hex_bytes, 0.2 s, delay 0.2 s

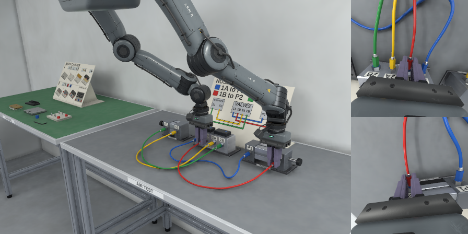R 329 539 1093, -2 100 -1, -72 0 70, 13. L 84 539 1333, -1 100 -1, -70 -1 72, 13. Base. Camera 591, -2 30 95, 100 5 0

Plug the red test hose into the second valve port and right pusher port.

7B57FB7F5800800800FFF7B67FC7F37FF7E9816FFF800800800
